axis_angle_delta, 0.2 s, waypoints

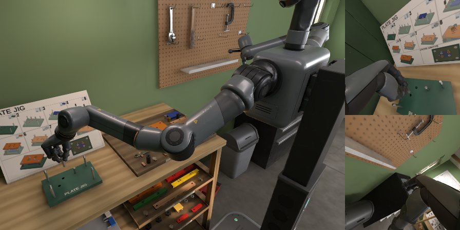R 474 -470 306, -5 -36 -93, 49 -82 29, 96, tips 17 -13 122, 29 106 123, 6 107 125, -18 107 121. L 521 706 140, -1 -1 -100, -81 -59 1, 0, tips 17 -38 123, 24 -52 125, 6 -56 124, -14 -43 57. Base. Camera -226 828 687, 64 -59 -49, -67 -74 1

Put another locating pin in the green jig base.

right position: 0.0 0.1 0.0; rotation: -0.62 0.73 -0.27 0.2; thumb: 0.0 0.0 0.0; index: 0.0 0.0 0.0; middle: 0.0 0.0 0.0; ring: 0.0 0.0 0.0
left position: -0.2 3.5 -2.1; rotation: 0.23 -0.03 0.97 2.3; gripper: 0.0; thumb: 0.1 -0.9 -0.3; index: 0.0 0.3 -0.2; middle: 0.0 0.5 -0.2; ring: 0.0 0.0 0.0
base: 0.0 0.0 0.0
